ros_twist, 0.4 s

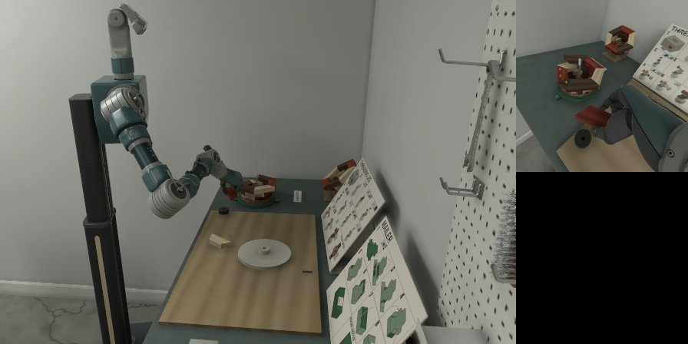R 422 40 977, -6 37 -93, 98 19 2, 17, tips 15 24 124, 16 67 125, 6 45 62, -10 42 56, -22 41 51. Base. Camera 335 -1541 1648, 12 93 -35, 99 -12 0

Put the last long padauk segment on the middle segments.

twist: {linear: {x: 0.058, y: 0.227, z: 0.024}, angular: {x: 0.01, y: 0.00, z: -0.65}}
gripper: {position: 0.002}
thumb: {thumb_x: 0.000, thumb_y: 0.000, thumb_z: 0.000}
index: {index_x: 0.000, index_y: 0.000, index_z: 0.000}
middle: {middle_x: 0.000, middle_y: 0.000, middle_z: 0.000}
ring: {ring_x: 0.000, ring_y: 0.000, ring_z: 0.000}
little: {little_x: 0.000, little_y: 0.000, little_z: 0.000}
cmd_vel: {linear: {x: 0.000, y: 0.000}, angular: {z: 0.000}}
